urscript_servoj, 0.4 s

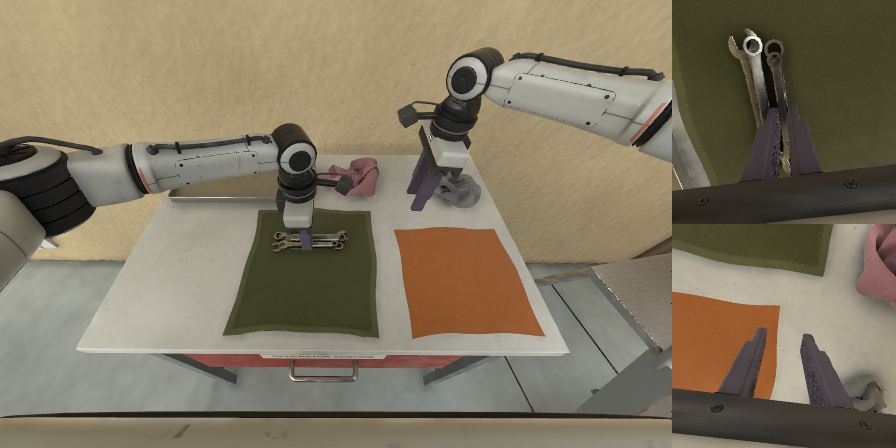R joints 90 33 -95 77 95 -82 -46, 550 -178 912, 0 9 -100, 100 0 0, 41. L joints 79 20 -94 84 80 -81 -25, 486 68 828, 0 0 -100, -100 0 0, 10. Torso joints 369. Base. Head 0 52. Camera 145 0 1332, 62 0 -79, 0 -100 0
servoj([1.5762, 0.5819, -1.6590, 1.3488, 1.6593, -1.4225, -0.8090]) # right
rq_move(174) # right
servoj([1.3757, 0.3471, -1.6374, 1.4605, 1.4026, -1.4189, -0.4403]) # left
rq_move(235) # left
set_torso([0.369])
set_base([0.000, 0.000, 0.0000])
set_head([0.0016, 0.9066])

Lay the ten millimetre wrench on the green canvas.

servoj([1.5760, 0.5813, -1.6589, 1.3476, 1.6596, -1.4229, -0.8097]) # right
servoj([1.3745, 0.3467, -1.6384, 1.4593, 1.4018, -1.4172, -0.4407]) # left
rq_move(205) # left
set_base([0.000, 0.000, 0.0001])
set_head([0.0016, 0.9085])
